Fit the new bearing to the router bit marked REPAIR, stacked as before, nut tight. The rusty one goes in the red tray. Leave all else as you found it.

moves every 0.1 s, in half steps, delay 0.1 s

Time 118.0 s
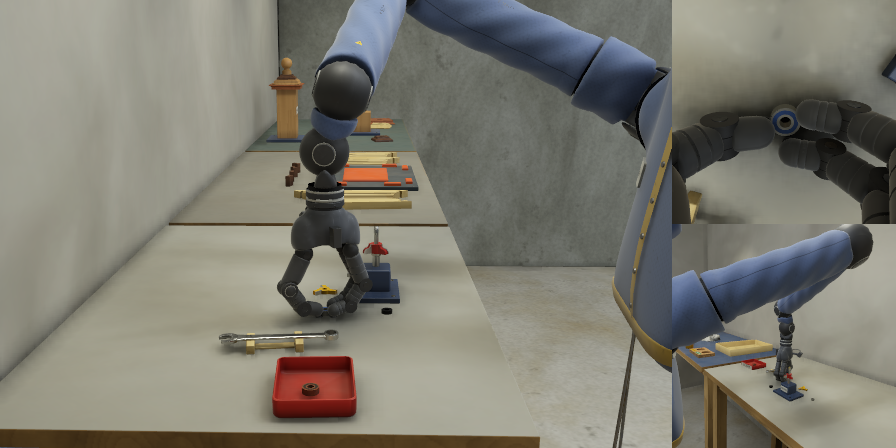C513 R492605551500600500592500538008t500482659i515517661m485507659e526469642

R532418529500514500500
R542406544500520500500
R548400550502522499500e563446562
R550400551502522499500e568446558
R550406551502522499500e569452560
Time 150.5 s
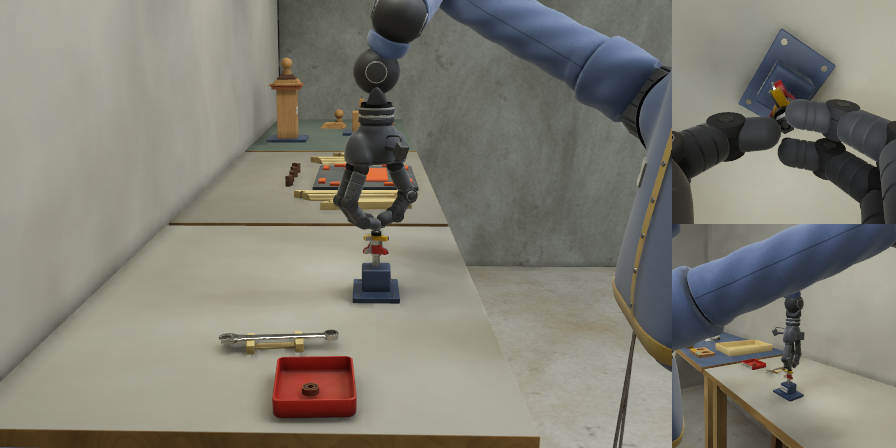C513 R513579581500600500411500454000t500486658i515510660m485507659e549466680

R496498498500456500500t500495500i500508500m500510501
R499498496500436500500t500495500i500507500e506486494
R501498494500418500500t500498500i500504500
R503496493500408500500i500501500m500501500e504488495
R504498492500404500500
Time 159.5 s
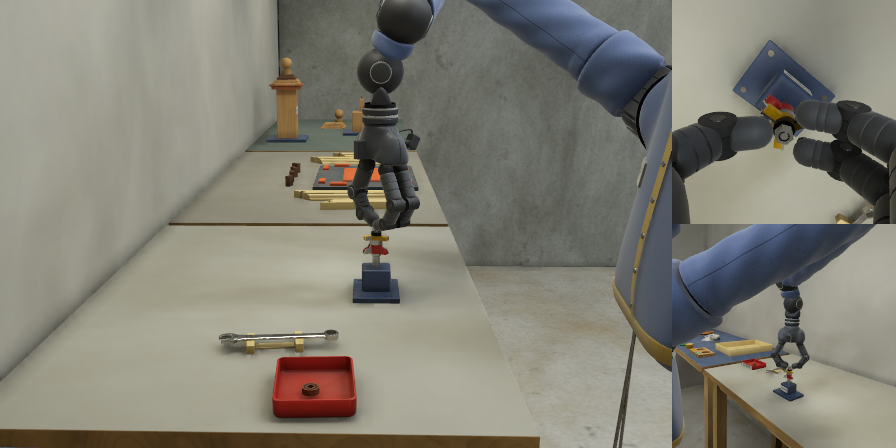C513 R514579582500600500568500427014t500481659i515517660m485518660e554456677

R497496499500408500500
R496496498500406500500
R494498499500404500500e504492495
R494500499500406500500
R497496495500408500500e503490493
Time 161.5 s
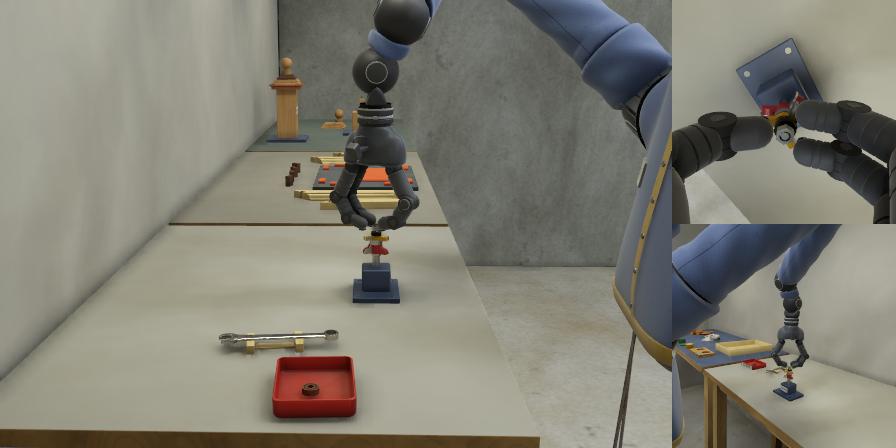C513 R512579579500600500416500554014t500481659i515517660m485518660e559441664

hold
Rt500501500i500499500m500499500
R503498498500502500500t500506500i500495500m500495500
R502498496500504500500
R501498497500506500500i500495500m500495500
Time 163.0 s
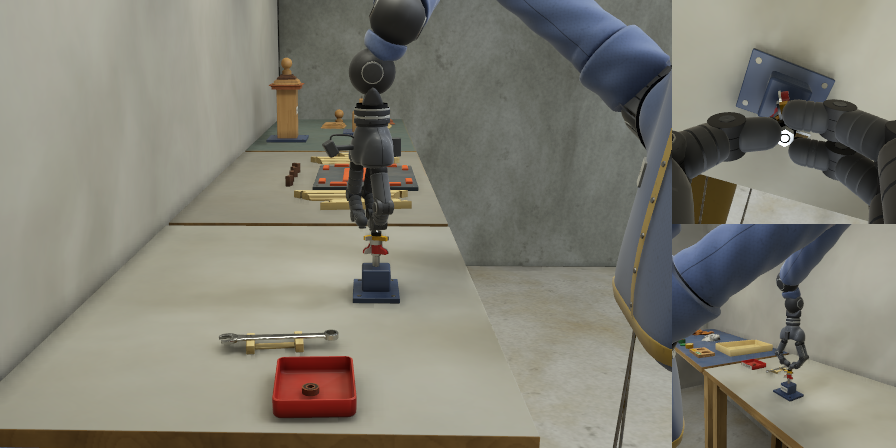C513 R511579580500600500483500599002t500487658i515508659m485515661e557445667

R502500503500596500500
R504500502500596500500m500493497e497518517
R505500504500596500500
R506500501501596502500e496518515
R507500500501596502500
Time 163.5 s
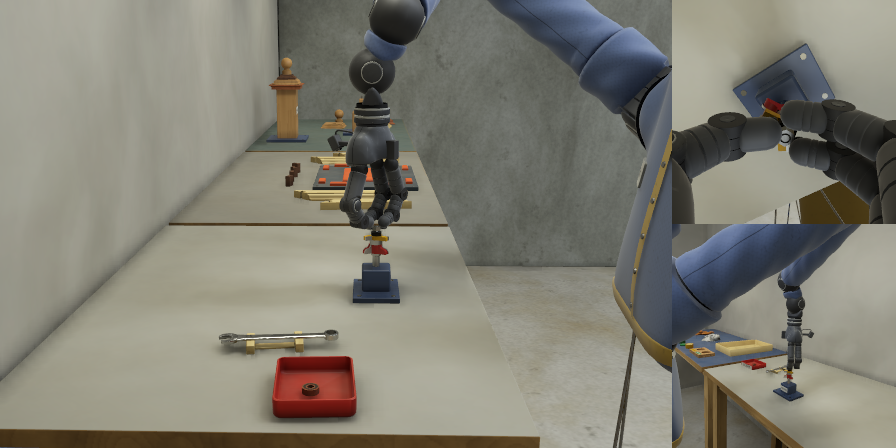C513 R511579582500600500567500574001t500487658i515507658m485515661e556449672

R507500500500596500500e494516513
R508500497500596500500
R508498497500596500500
R508498497500596500500e497516509
R508498497502596499500e497510507
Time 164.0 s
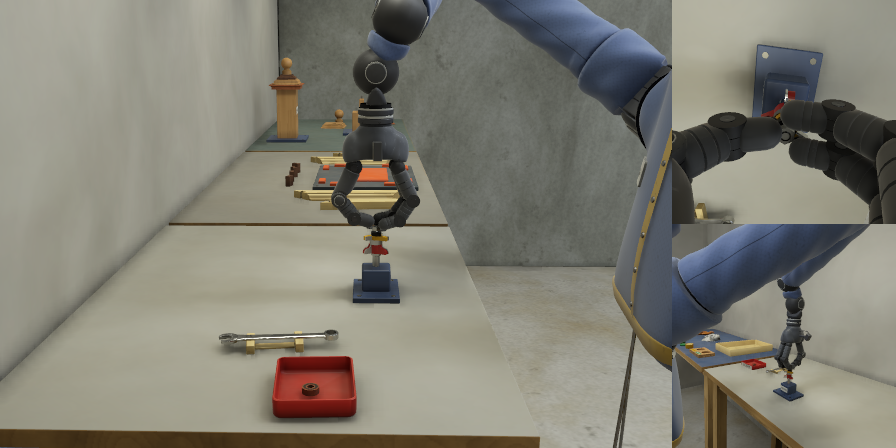C513 R513579582500600499600500493001t500487658i515507658m485515661e555453675

R507498496503594501500e493514507
R507498496501592502500e494516509
R507498493500592500500e496514508
R507498493500592500500e494514506
R504498492500592500500e493516507
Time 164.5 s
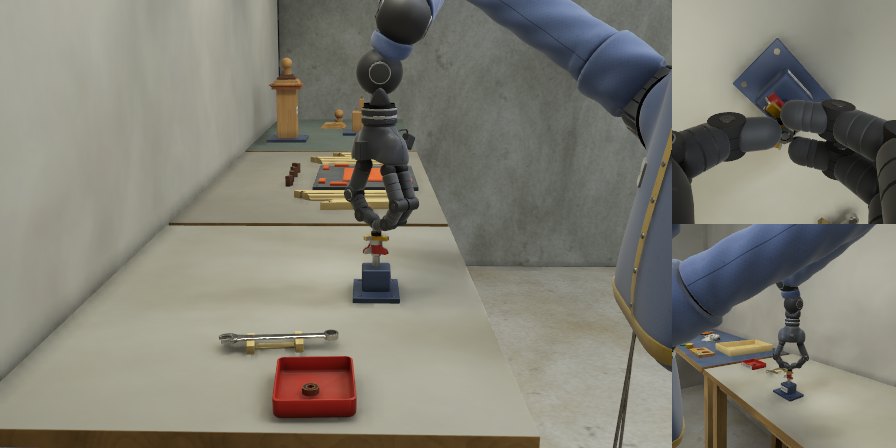C513 R514579582500600500559500419002t500486658i515507658m485514661e554455676

R504500492500592500500e492516506
R503500491500594500500e491516504
R503498491500596500500e491516504
R503498491500596500500e491516501
R501500490501596502500e489516502
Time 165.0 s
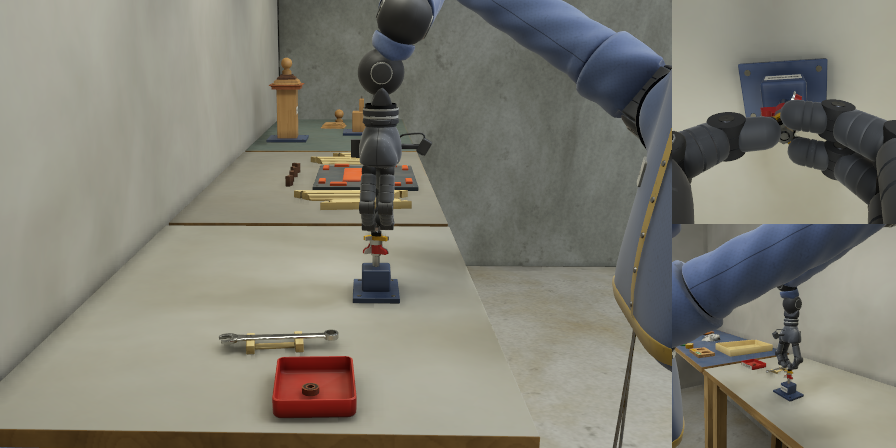C513 R515579580500600500474500403002t500486659i515507658m485514661e552458677

R501500490501596502500e489516502
R499498491500596500500e491518504
R497498492500594500500e492518506
R498498494500566500500e493512504
R501498494500528500500
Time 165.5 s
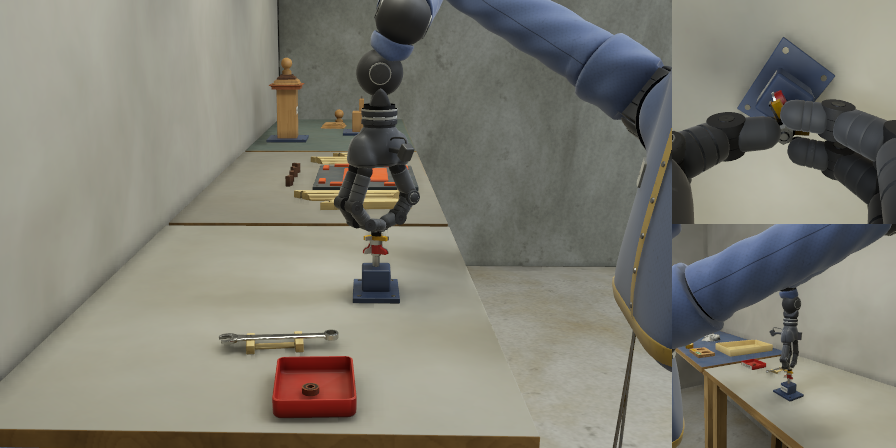C513 R514579579500600500410500457002t500486659i515507658m485514661e550462676

hold
R502498496500500500500
R502498499500500500500
hold
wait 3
R502498496500494500500t500503499m500497498
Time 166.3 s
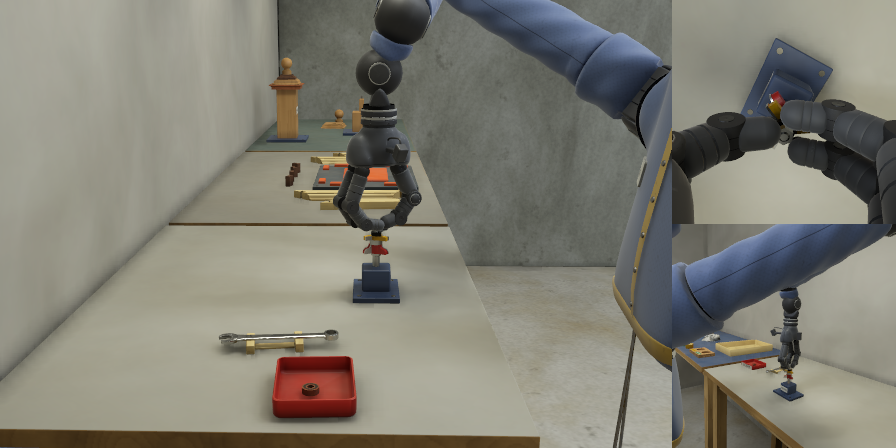C513 R514579579500600500407500464002t500486659i515507658m485514661e549462677

R502498496500484500500t500499500m500499500
R503498498500468500500t500498500i500502500m500502500
R503498498500450500500t500497500i500503500m500503500
R504498499500430500500t500496500i500505500m500505500e507492503
R506498501500416500500t500496500i500508501
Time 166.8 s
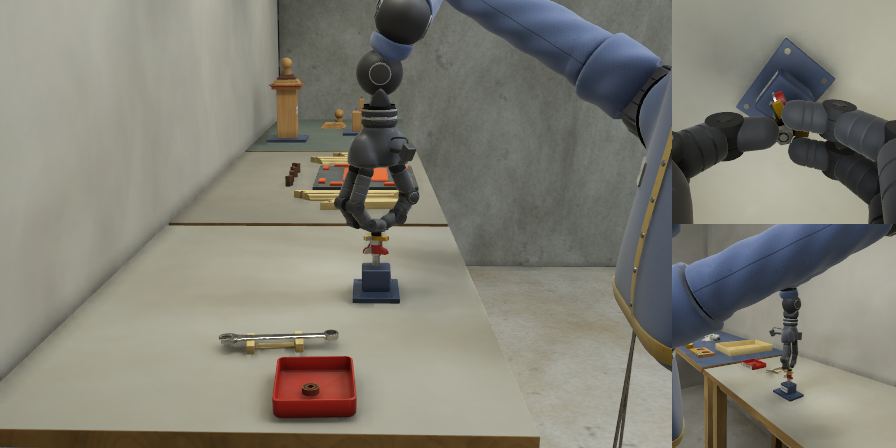C513 R514579579500600500422500437006t500484659i515509658m485516661e550461677

R507498503500408500500m500502500e509490503
R505498504500406500500t500499500i500505502
R503496505500406500500i500503501m500499499e511494505
R502498503500406500500
R502498503500406500500e508492502
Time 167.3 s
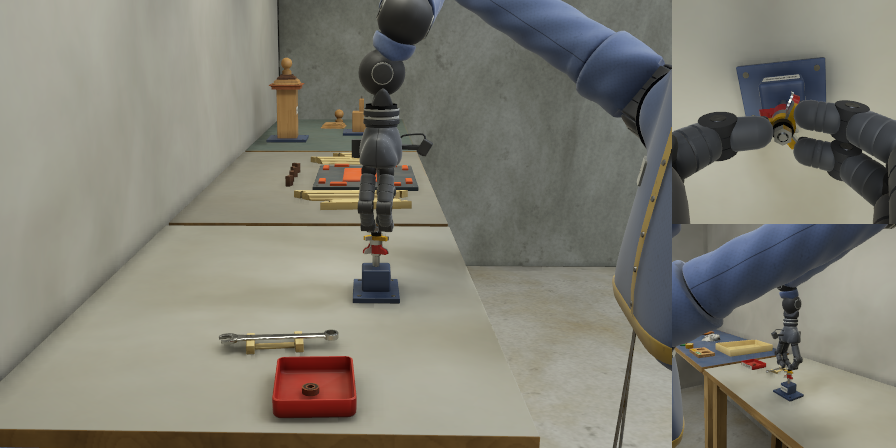C513 R515579580500600500488500401014t500481659i515516660m485518661e552459677

R501498504500406500500
R498496504500406500500e509490499
R497498502502408499500
R497498499500408500500
R496498501500406500500e507492500
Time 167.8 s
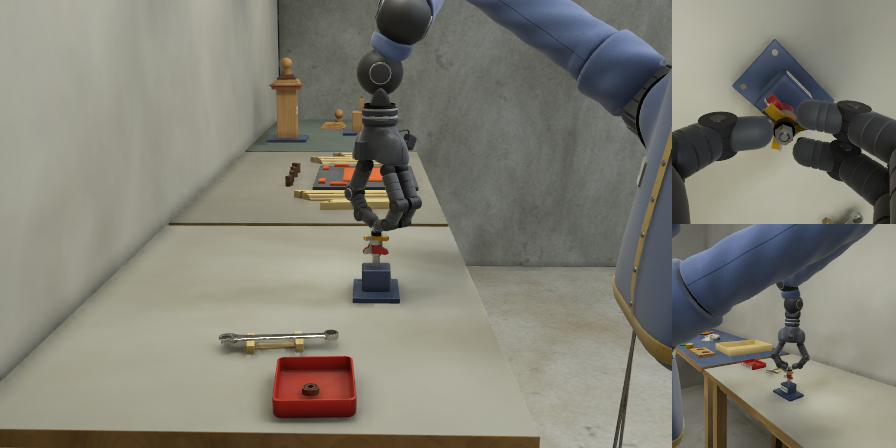C513 R514580582500600500575500434014t500481659i515517660m485518660e554456676

R496496501500404500500
R496496498500406500500e504490495
R496498498500408500500
R495498496500406500500e503490493
R495498496500406500500
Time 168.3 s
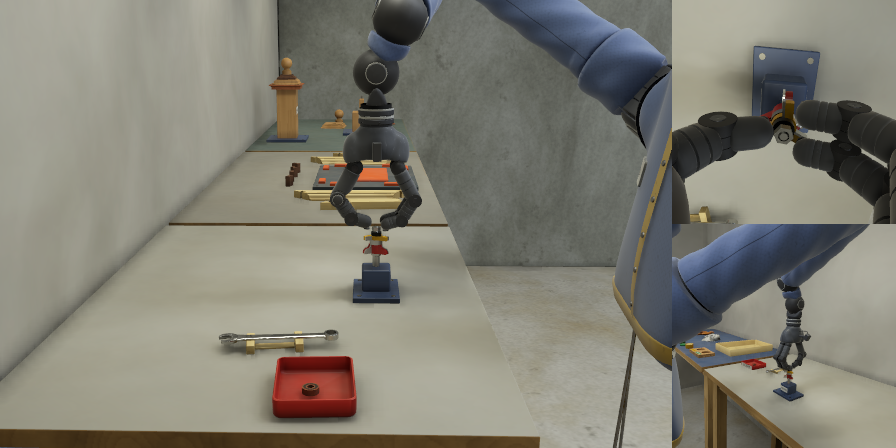C513 R513579582500600500600500508014t500481659i515517660m485518660e555453674

R497496495500406500500e503490493
R497496492500404500500
R497498492500402500500e503488491
R500500493500402500500e505486489
R502498492500402500500
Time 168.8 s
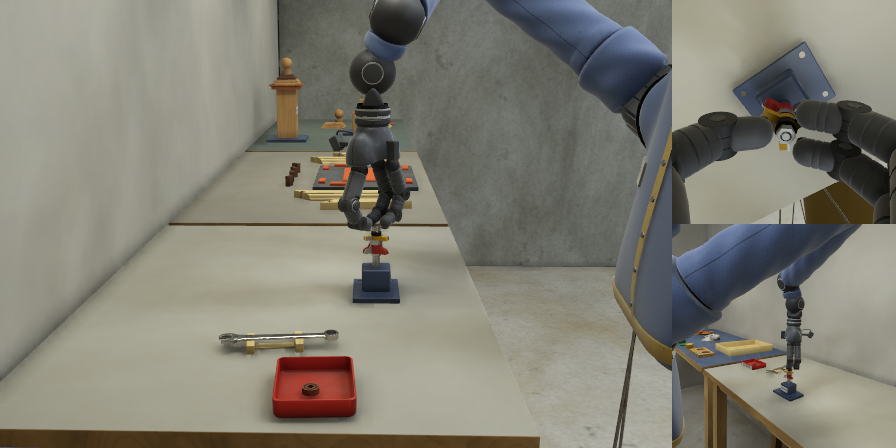C513 R511579581500600500555500583014t500481659i515517660m485518660e556449671

R502496492500402500500e504488492
R502496492500402500500
R504498492499402498500e505488489
R504498492499404498500e505486489
R504496492500402500500e506486491
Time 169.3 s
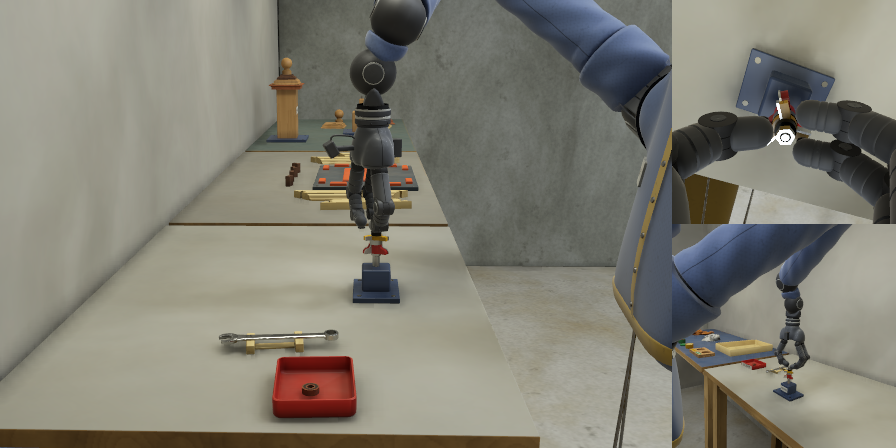C513 R511580580500600500468500595014t500481659i515517660m485518660e557445667

R507496493500404500500e506488494
R507498496500430500500e505494497
Re501500502
hold
R501498497500500500500
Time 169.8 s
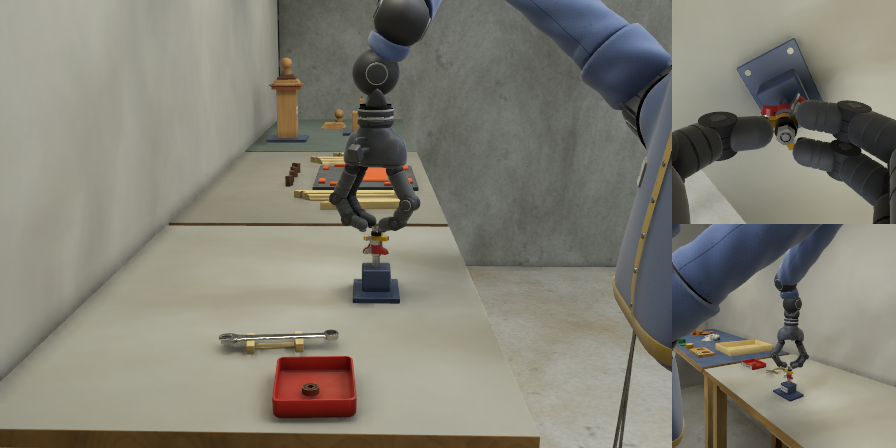C513 R512579579500600500415500553014t500481659i515517660m485518660e558441664

hold
Rt500502500i500499500m500498500
R501498497500502500500t500506500i500495500m500495500
R501498497500506500500
R501498497500508500500i500495500m500495500
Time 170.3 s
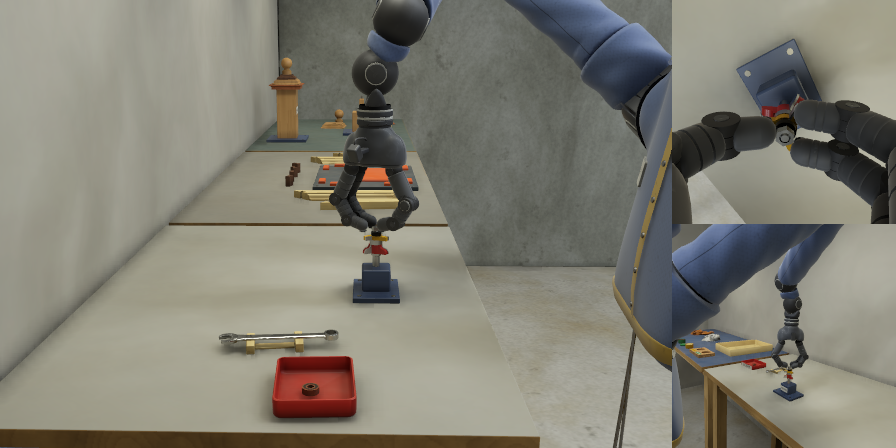C513 R512580579500600500416500555006t500485659i515514660m485515660e558442665

R501498497500508500500t500504500i500495500m500500499
R501498497500510500500t500499500i500495500
R501498497500512500500i500495500m500500499
R502498499501526502500t500501498i500500499m500497499
R500498500501548502500t500503498i500500499m500496499e497508507
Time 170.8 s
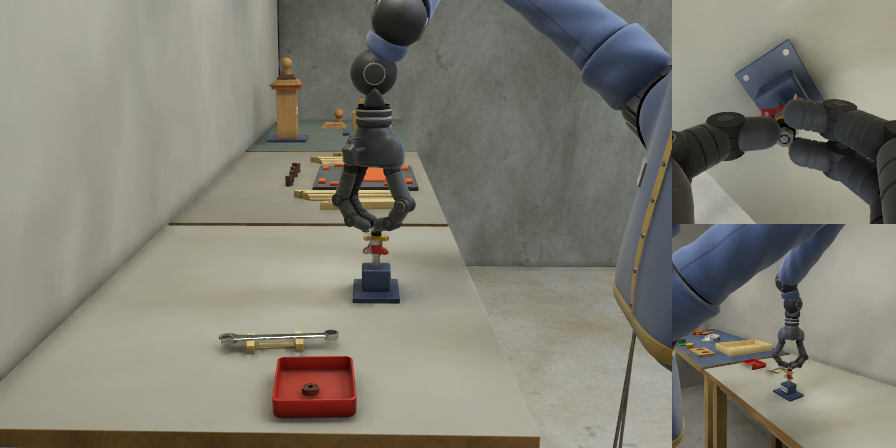C513 R512579579500600500422500563003t500485659i515508660m485515660e558442665

R498498501500570500500t500505497i500499498m500494498
R499498503500586500500e494516516
R499498503500594500500
R499498503501596502500e494518516
R502498503501596502500
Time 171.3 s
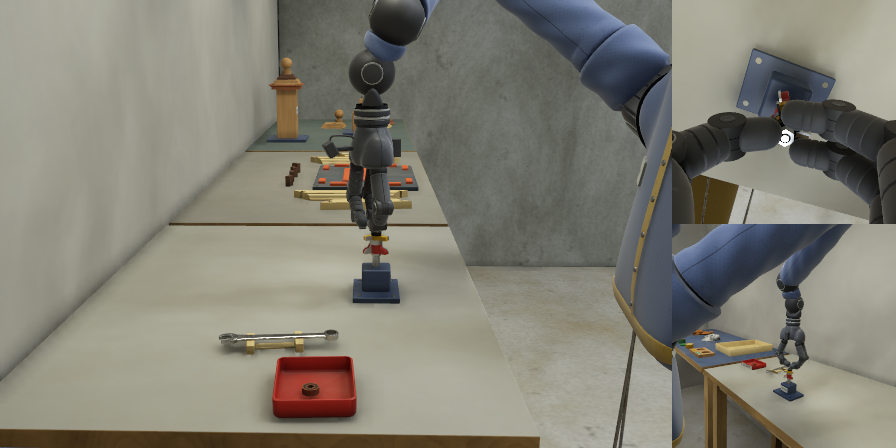C513 R511579580500600500494500600002t500487658i515507658m485515660e556446669

R502498503500596500500e496518515
R504500502500596500500
R504498502501598502500
R507498503501598502500e496518515
R507500503500596500500
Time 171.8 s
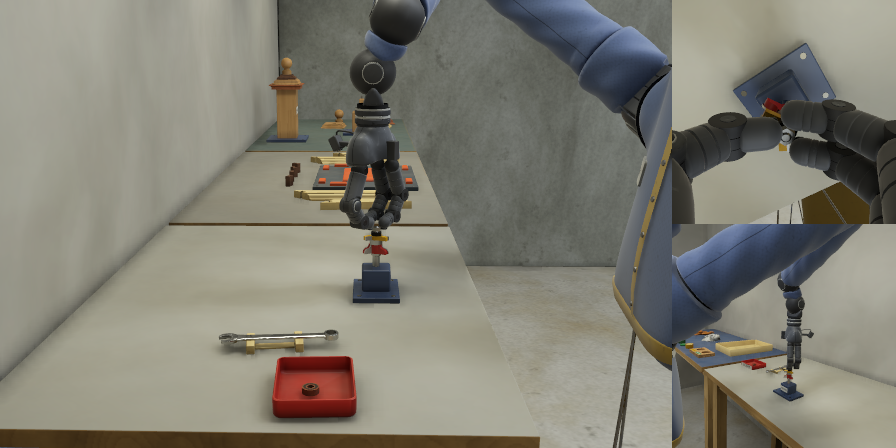C513 R511579582500600500568500573001t500487658i515507658m485515661e556450672

R507500500500596500500e496516512
R507498500500596500500
R508498497500596500500e497516509
R508498497500596500500e497514509
R509498496503594501500e494516509
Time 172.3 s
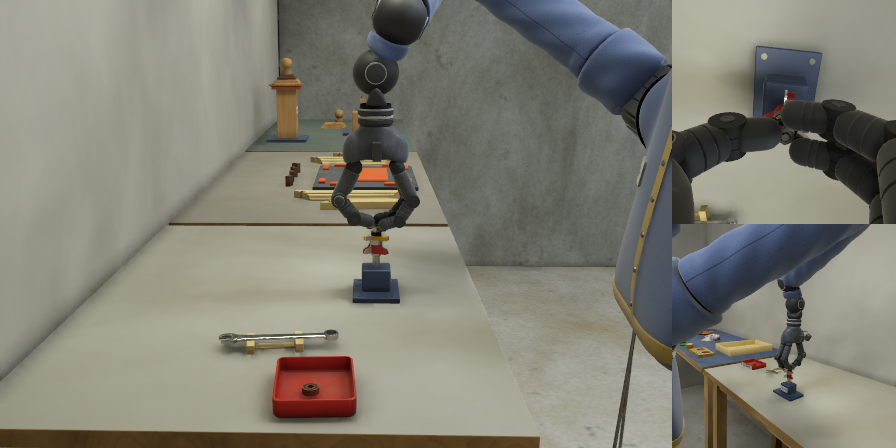C513 R513579582500600500600500491002t500487658i515507658m485515661e555453675

R508498494503592501500e493516507
R507498493500592500500e494514509
R507498493500592500500e494514509
R507498493500592500500e493516507
R506498491500590500500e494516506
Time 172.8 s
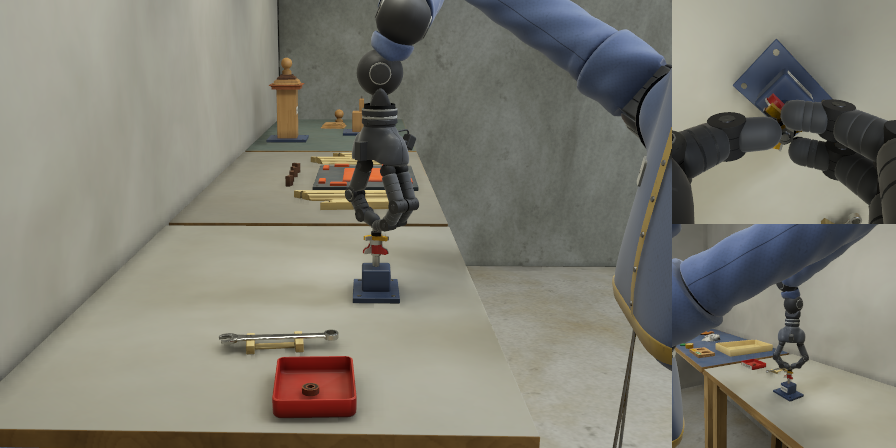C513 R514579582500600500557500418002t500486658i515507658m485515661e554456676

R503500491500590500500e492514506
R503498491500594500500e492514503
R503498491501596502500e491516504
R502498489501596502500e491516504
R501498490500596500500e491516504
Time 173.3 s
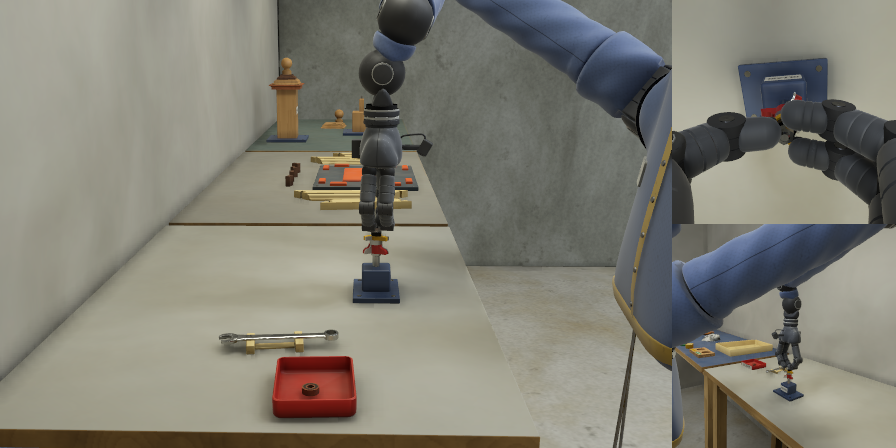C513 R515580580500600500464500407002t500486658i515507658m485514661e551459677

R499498491500594500500e491516504
R499498491500596500500e491516504
R497500492500594500500e492516503
R498498494500564500500
R501498494
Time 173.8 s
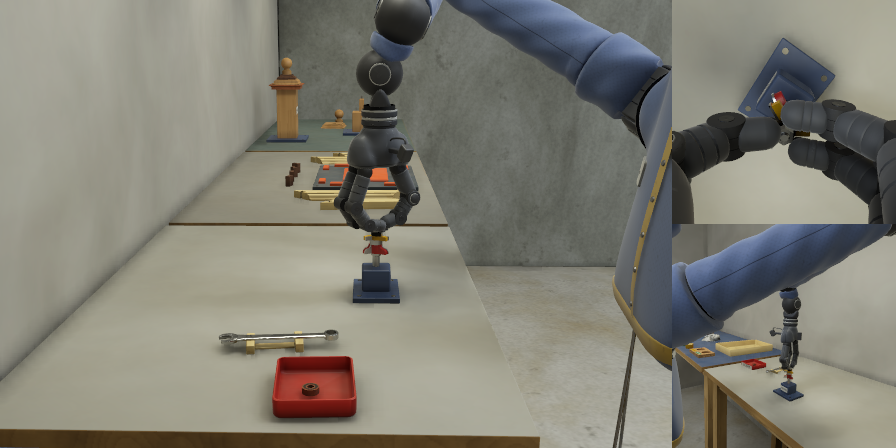C513 R514580579500600500409500458002t500486658i515507658m485514661e549462676

R502498496500504500500
hold
Rt500504498
R502498496500494500500t500502499m500498499
R502498496500488500500t500499500i500501500m500501500
R503498498500472500500t500498500i500502500m500502500
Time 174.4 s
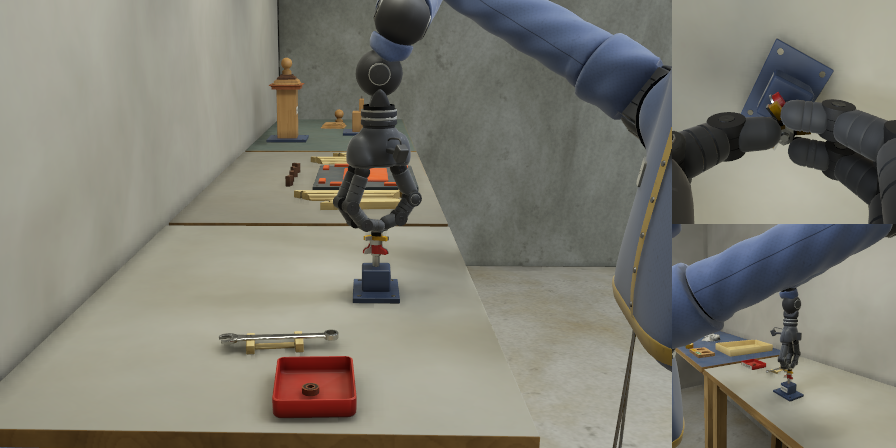C513 R514580579500600500407500462002t500486658i515507658m485514661e549462677

R504498499500452500500t500496500i500504500m500504500
R506498501500432500500t500495500i500508501m500505500e507492503
R506498501500414500500i500508501m500502500
R504498502500406500500i500506501e509490503
R503498505500406500500i500503501
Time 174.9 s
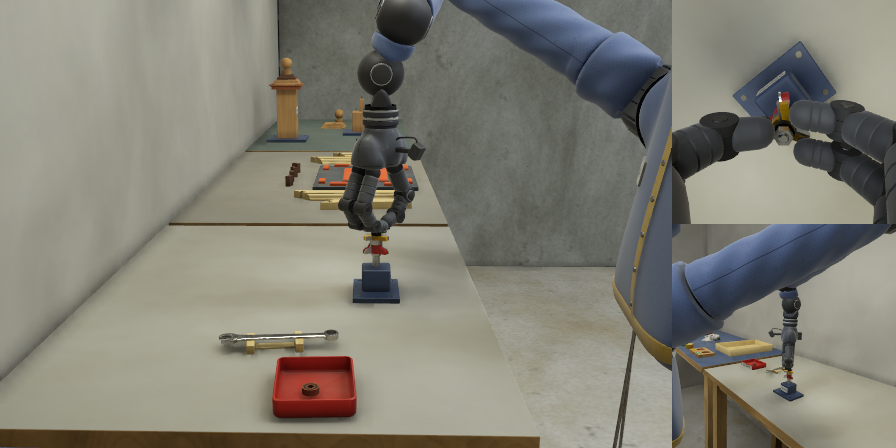C513 R515580579500600500438500422012t500481658i515514659m485519661e550461677

R503496505500408500500i500502501e511492505
R503498505500406500500
R502498503500406500500e509494503
R499498503500408500500
R498496504500408500500e507492500
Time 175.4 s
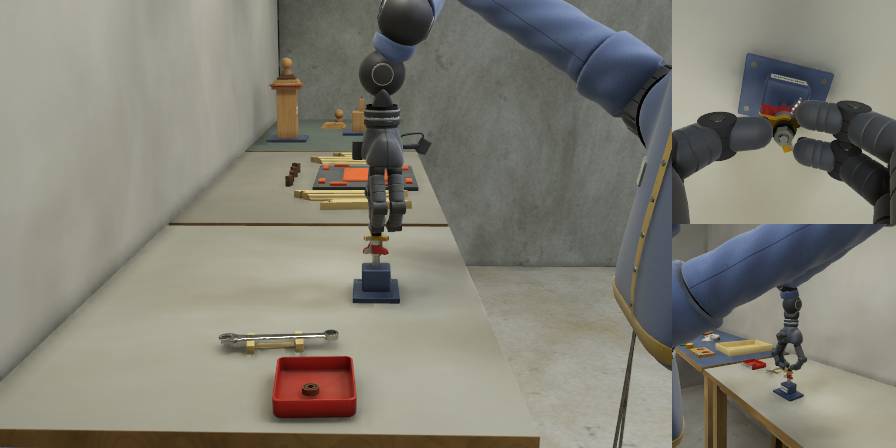C513 R515580581500600500521500402015t500480658i515517660m485518660e553458677

R498496504500408500500
R497498502500408500500e506492498
R496498501500406500500
R496496498500408500500
R496498498500408500500e503490493
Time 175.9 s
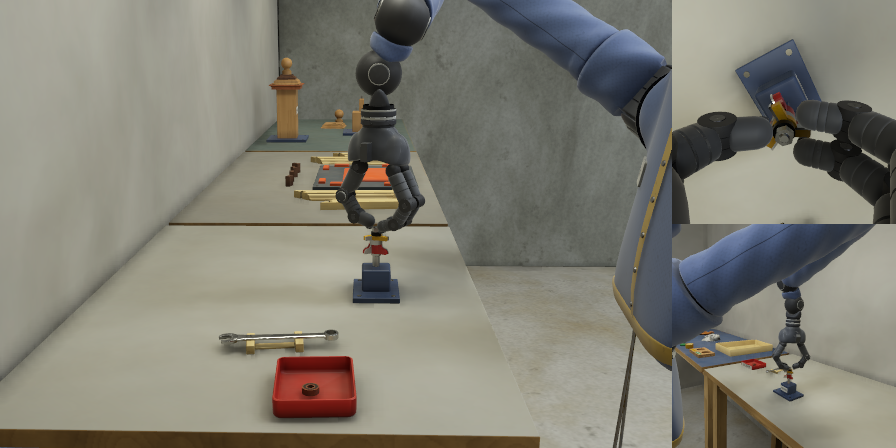C513 R514580582500600500592500461015t500480658i515518660m485518660e555455676

R494498499500408500500
R495496496500408500500
R495498496500406500500e502490492
R497498495500404500500
R498496494500404500500e503488491
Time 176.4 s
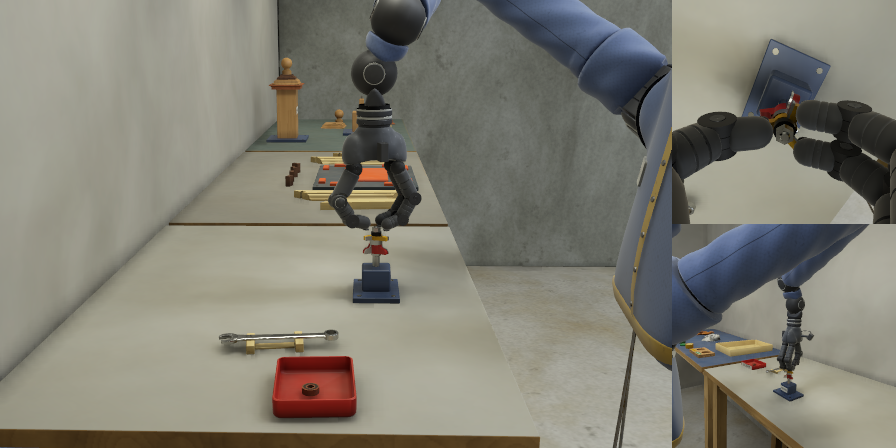C513 R512580582501600500592500538015t500480658i515518660m485518660e555452674

R497496492500402500500
R499498491500404500500e503488491
R502500492500402500500e505488489
R502498492500414500500
R501496494500452500500
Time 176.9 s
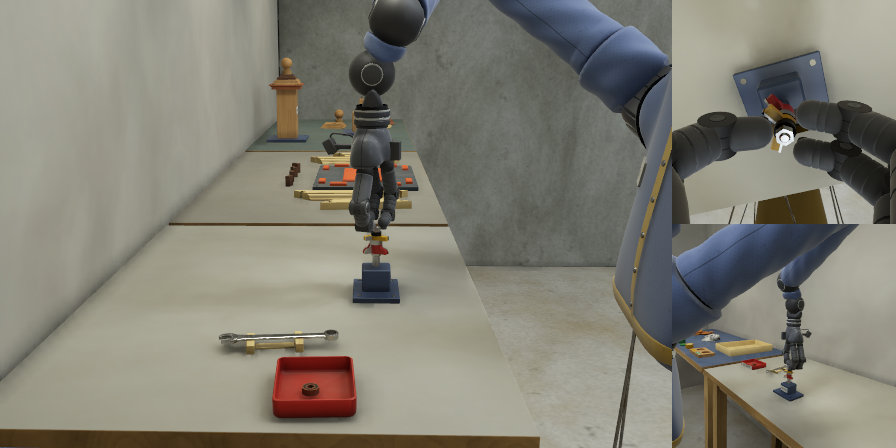C513 R511580581500600500527500596015t500480658i515518660m485518660e556448670

R501496497500486500500
R502498499
hold
Rt500505500i500495500m500494499
R501498497500504500500
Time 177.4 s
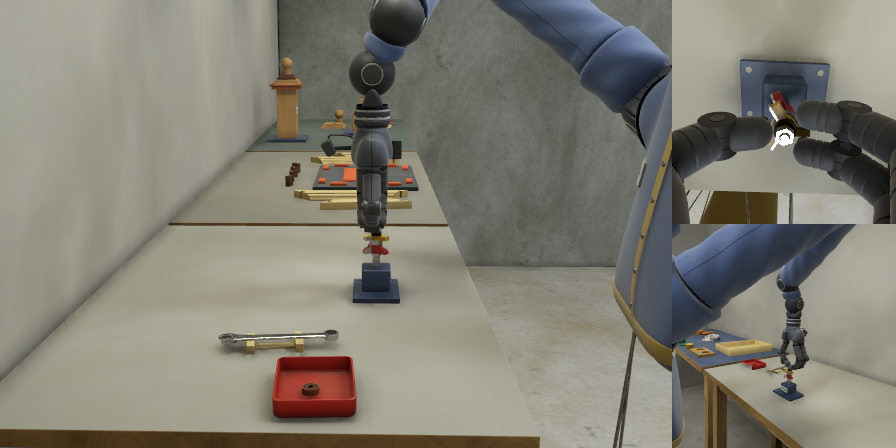C513 R511580580500600500505500600015t500480658i515518660m485518660e556447669

R501498497500506500500t500505500i500495500m500495500
R502498499500508500500t500504500i500495500m500499500
R502498499500508500500i500495500m500500499
R501498497500508500500t500498500i500495500m500500499
R502498499501516502500t500500499i500500499m500498499
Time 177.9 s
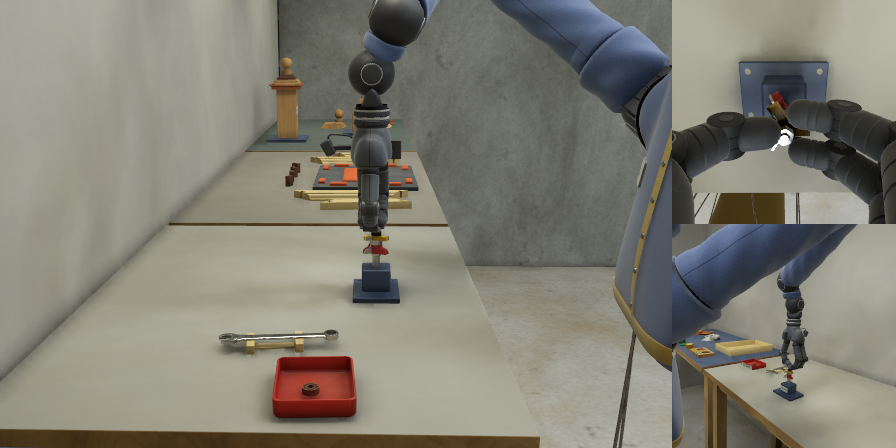C513 R511580581500600500511500599004t500486659i515510660m485515660e556448669

R503498501501538502500t500502498i500500499m500496499e500504507
R503498501500560500500t500504498i500499499m500495499
R503496501500580500500t500504498i500498499m500495498e498514516
R504498502500594500500t500504498m500494498
R505498504501594502500t500504498e497516517
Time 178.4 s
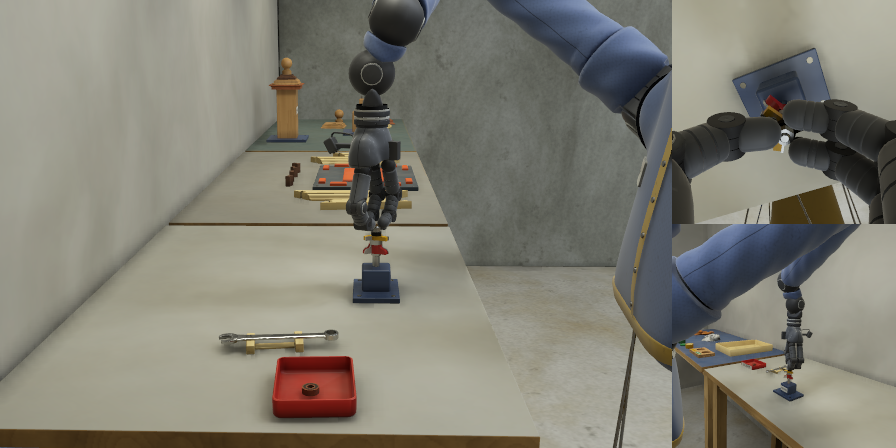C513 R511580581500600500552500585002t500487658i515508659m485515661e556449671

R507498503501594502500m500493497
R507498500501594502500e496516512
R507500500500594500500i500499500
R506500498500594500500e496514512
R508498497500594500500
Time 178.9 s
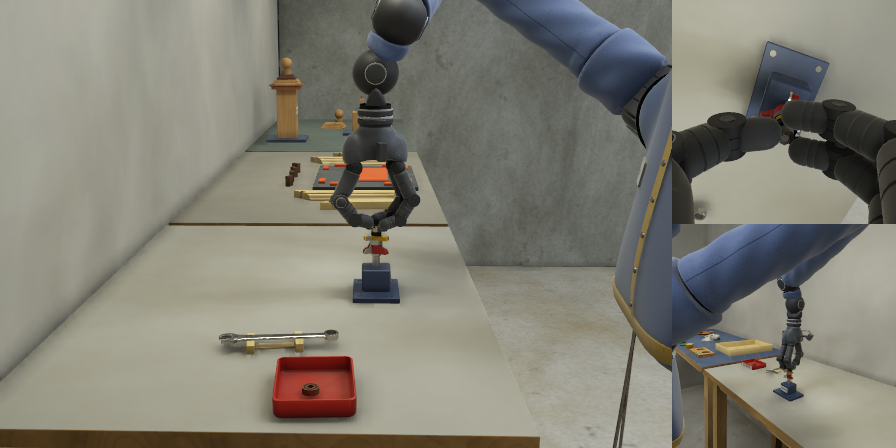C513 R512580582500600500599500513002t500487658i515507658m485515661e555453675

R508498497500594500500
R507500496500594500500e494516506
R506500494503594501500e494508502
R507498493503594501500e492512503
R504498492500594500500e493516507
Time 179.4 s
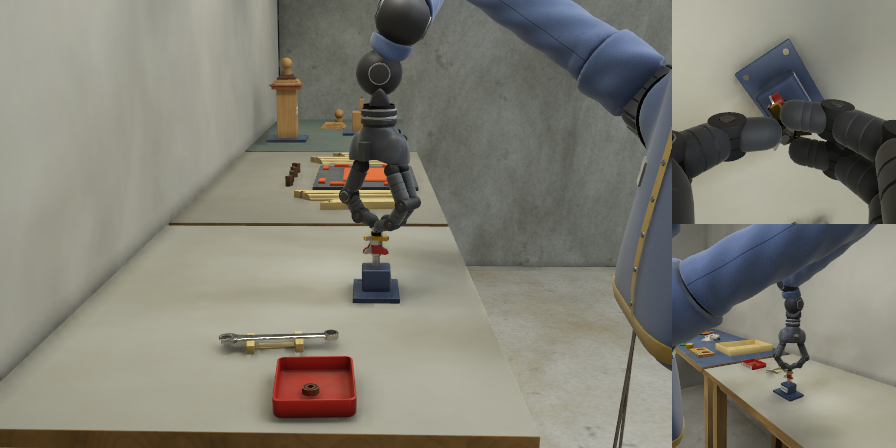C513 R514580582500600500573500432001t500487658i515507658m485515661e554456676

R504500492500596500500e493514507
R504500492500594500500e493514504
R503498491500592500500e492514503
R502498492500594500500e491516501
R501498490500594500500
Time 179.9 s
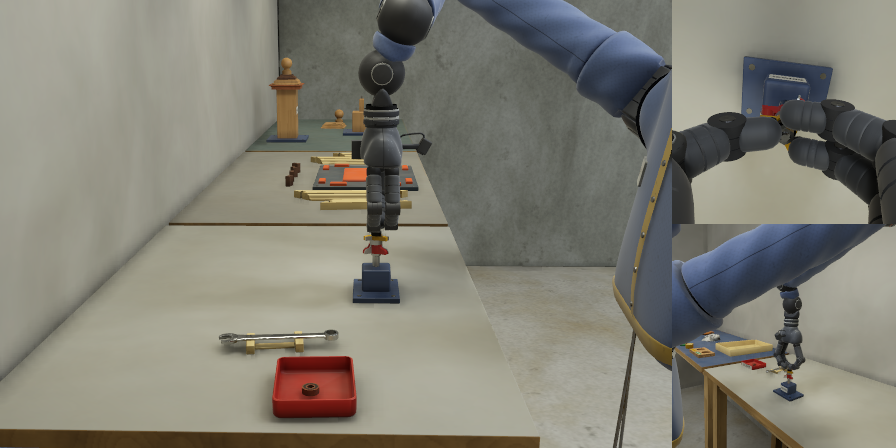C513 R515580581500600500485500401001t500487658i515507658m485514661e552459677

R499498491500594500500e491516504
R499500491500594500500e491512501
R500498493501570502500
R499498496501532502500
hold
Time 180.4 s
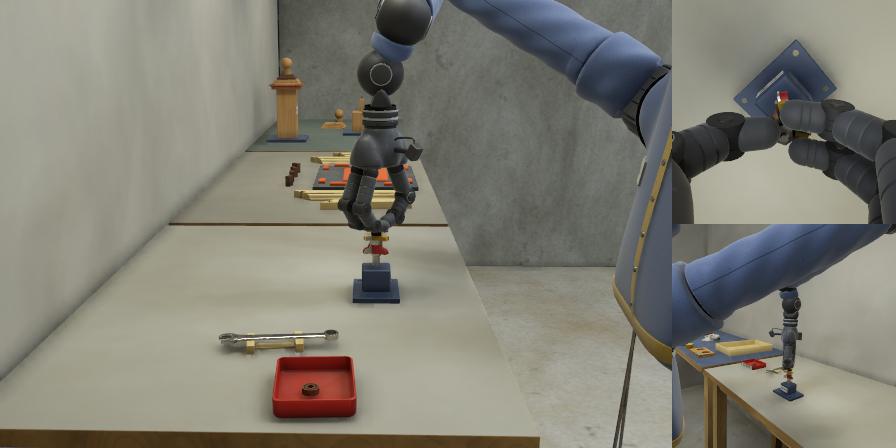C513 R514580579500600500423500436002t500486659i515507658m485515661e550461677

hold
Rt500504498m500494497
R501494497t500501499m500498499
R501478497500498500500t500499500i500501500m500501500
R503464498501490504500t500497500i500503500m500503500
R506466498499464517500t500495500i500508500m500506500
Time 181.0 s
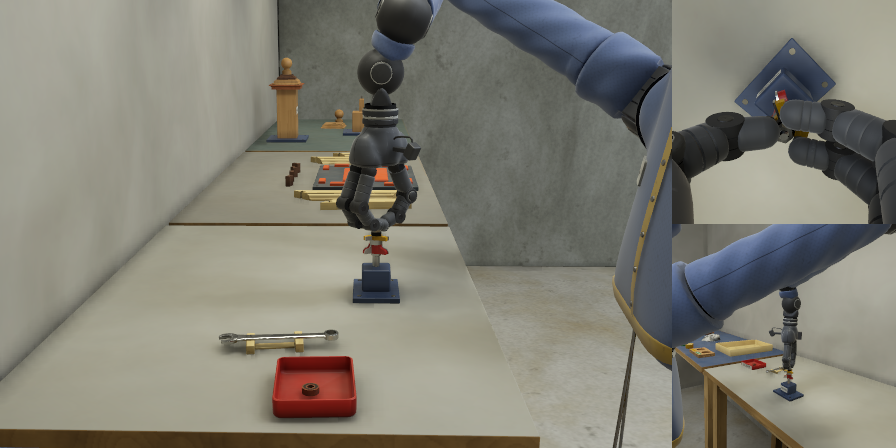C513 R514578579500600500421500438002t500485659i515507658m485514661e550461677

R508482497501438531500t500487501i500517501m500513499e536486529
R507492500505426537500t500489500i500516501m500509499e536490529
R506494498510420541500t500493500i500511501e530496528
R503496493516418542500t500498499i500505501
R498496489522418541500e511504512
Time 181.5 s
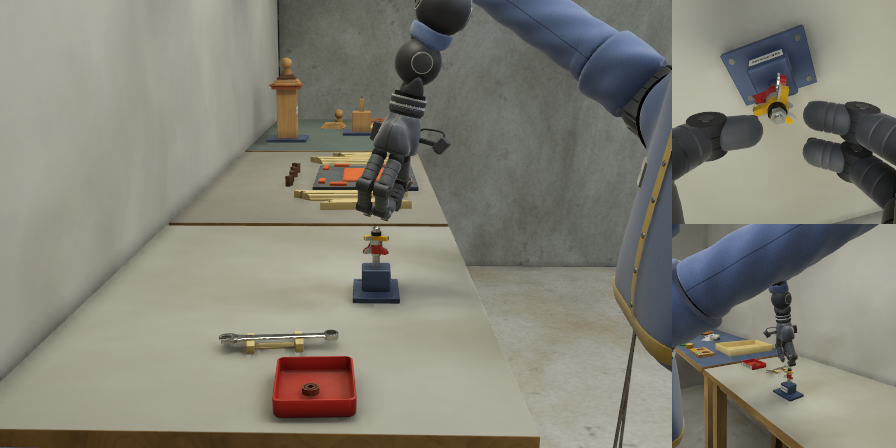C513 R514573579469595495476488404030t500473659i515524659m485526660e559456683

R491498479532416537500e495502496
R483498468537414533500e484506487
R476498456540416528500e472510480
R470498451543418525500e466512474
R462498443542420520500e466512470
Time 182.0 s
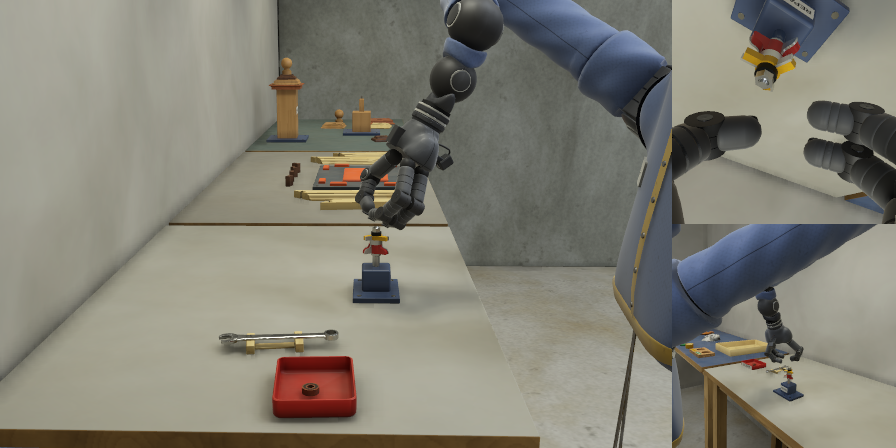C513 R510573573448585490546518413030t500472659i515525660m485526660e556456678

R459498438542424516500e464514471
R457500435544424512500e462516468
R456502433544422509500e464516464
R456502433543424507500e466514463
R456506433544424505500e464512457
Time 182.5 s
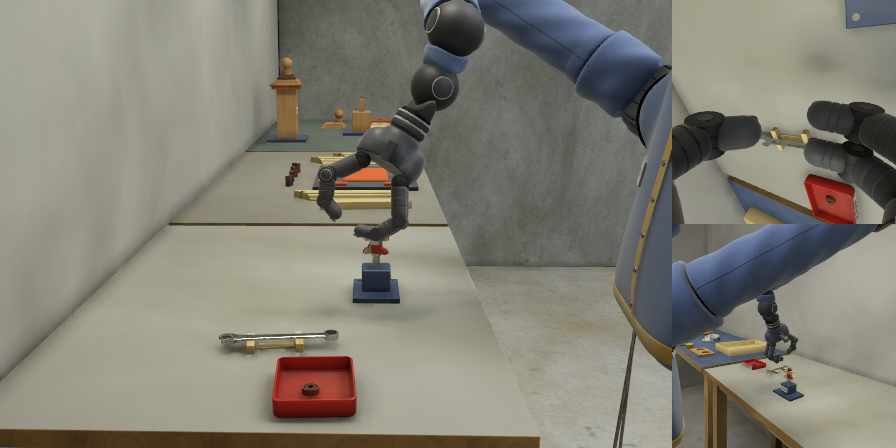C513 R498573556446583485584550478030t500472659i515525660m485526660e545457667

R457512435543424503500e471494442
R456516438542424498500e474488436
R457520439542424491500e469498432
R459526441539426486500e464508428
R460532443537424480500e461510416
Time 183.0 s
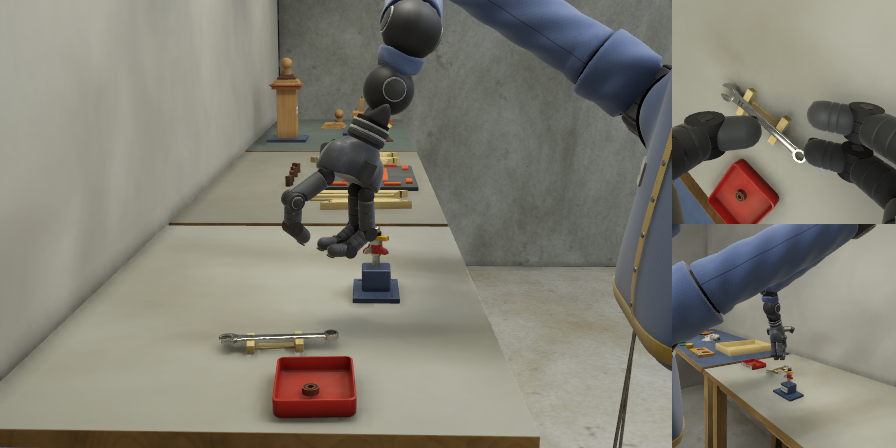C513 R486578539459590486571542556030t500472659i515525660m485526660e537456649

R460536443535422477500e460512400
R460538443530422473500e461516391
R461538444526424471500e463520383
R466534453518436473500e470520390
R476532463510450479500
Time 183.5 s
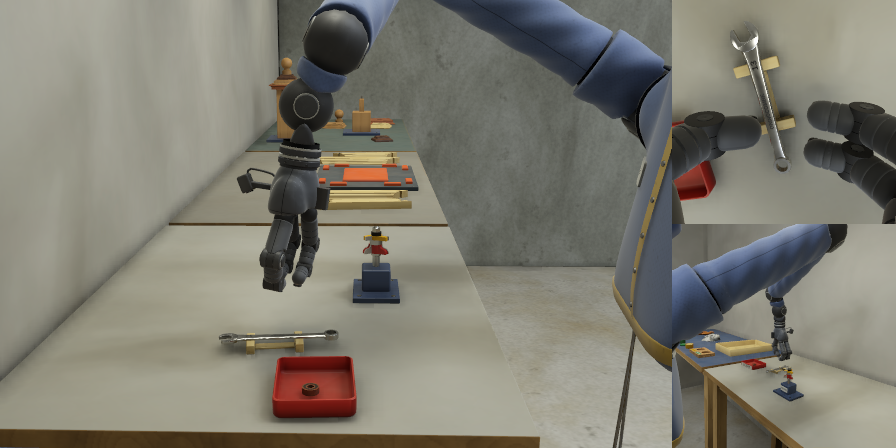C513 R475589525489599496518506598030t500472659i515525660m485526660e527459620

R488530479505470489500
R497526492502488496500
R502512499
hold
hold
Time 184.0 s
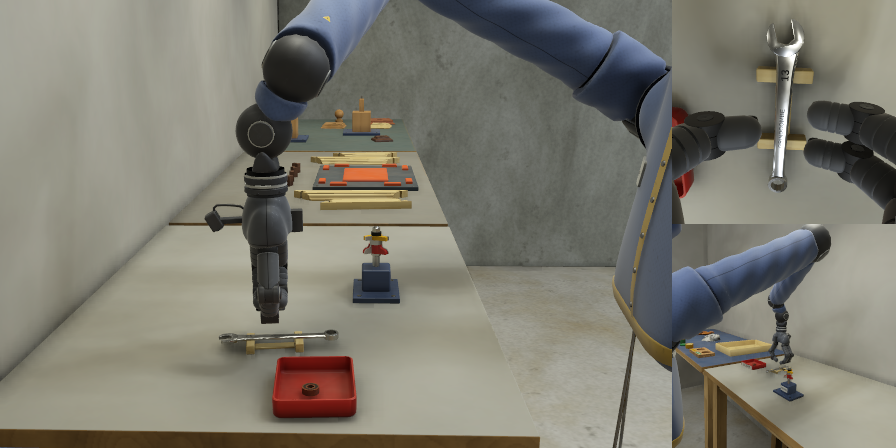C513 R472596520501600500493500600030t500472659i515525660m485526660e523463607

R502516499508500502500
R501536497513500501500
R501542494510502501500
R502536499506502501500
R504520502
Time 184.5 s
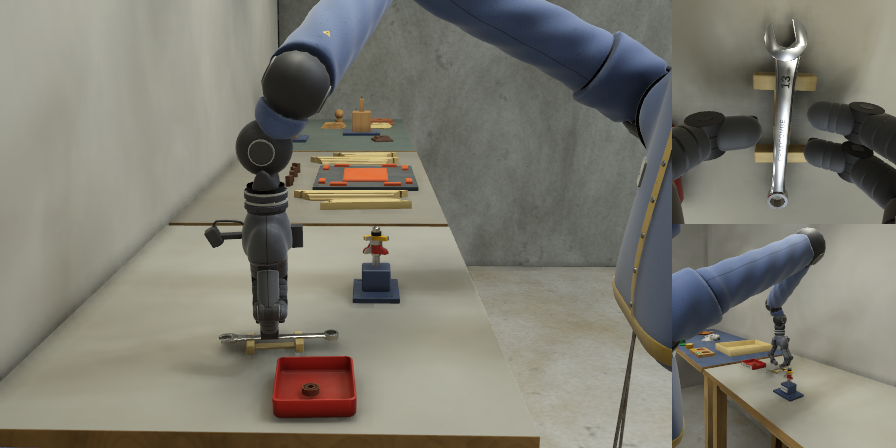C513 R472602520500600506493494600030t500472659i515525660m485526660e521465600

hold
hold
hold
R501498497t500506500i500496500m500496500
Rt500507500i500495500m500495500
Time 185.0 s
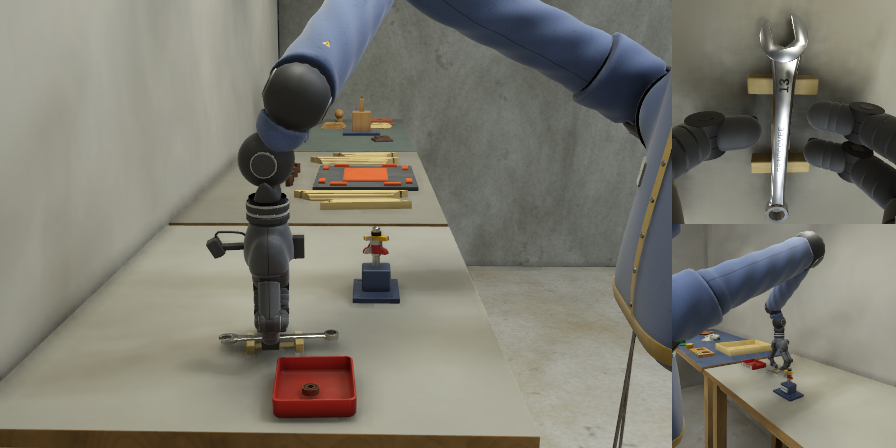C513 R472605520500600507494493600030t500473659i515525660m485526660e520467600

Ri500495500m500495500
Rt500503500i500495500m500495500
Rt500502500i500495500m500495500
Rt500502500i500495500m500495500
Rt500503500i500495500m500495500
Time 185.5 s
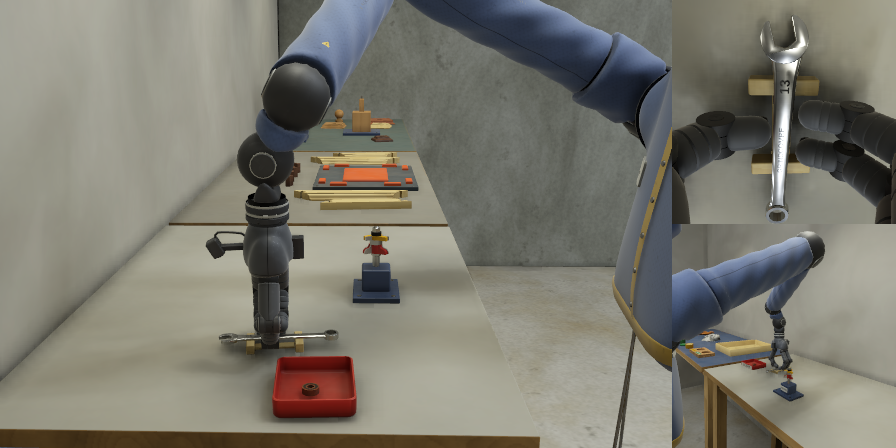C513 R472605520500600507494493600015t500480659i515518660m485518660e520467600

Rt500504500i500495500m500495500
Rt500504500i500495500m500495500
Rt500504500i500495500m500495500
Rt500499500i500500499m500495500
R502500499t500501499i500498499m500499499
